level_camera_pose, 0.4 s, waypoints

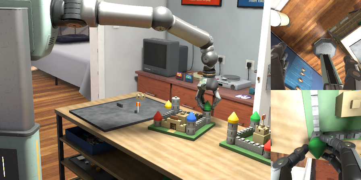R 352 509 1591, 4 100 2, -82 2 57, 35, tips 0 -24 144, 23 16 146, 0 29 147, -23 17 145. L -683 189 1934, 0 100 0, 99 0 -11, 126, tips 0 76 145, 23 -74 147, 0 -74 147, -23 -74 147. Base. Camera 613, 0 26 96, 100 -1 0
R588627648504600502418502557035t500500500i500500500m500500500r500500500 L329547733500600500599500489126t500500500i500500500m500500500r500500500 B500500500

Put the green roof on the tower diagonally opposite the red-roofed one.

R588630648504600502418502557021t500524491i500494498m500477493r500489496 L329547734500600500599500489126
